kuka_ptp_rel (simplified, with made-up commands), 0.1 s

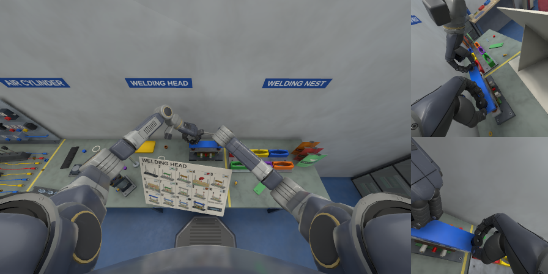R joints 22 32 -66 84 -2 -76 59, 535 -79 176, 0 1 -100, 97 -22 0, 24, tips 15 27 124, 24 66 126, 6 66 126, -9 40 65, -21 39 59. L joints 26 53 -70 55 84 -70 -73, 537 79 173, 0 1 -100, -1 100 1, 24, tips 14 -29 124, 24 -68 125, 7 -68 125, -10 -39 63, -21 -39 57. Torso joints 770. Base. Head 0 54. Camera 107 1 821, 58 0 -81, 0 -100 0

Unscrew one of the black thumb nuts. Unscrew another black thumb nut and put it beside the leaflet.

R: PTP_REL {A1 0.38, A2 -0.35, A3 -0.11, A4 0.53, A5 -0.19, A6 0.26, A7 -0.63}
R: GRIP(21.6)
L: PTP_REL {A1 0.69, A2 -0.48, A3 0.18, A4 1.22, A5 -0.62, A6 0.42, A7 1.03}
L: GRIP(5.8)
L: SET_thumb({thumb_x 0.4, thumb_y -3.7, thumb_z -1.5})
L: SET_index({index_x 0.0, index_y 2.1, index_z -0.4})
L: SET_middle({middle_x -0.1, middle_y 1.6, middle_z -0.5})
L: SET_ring({ring_x 0.0, ring_y 0.5, ring_z -1.6})
L: SET_little({little_x -0.2, little_y 0.1, little_z -1.4})
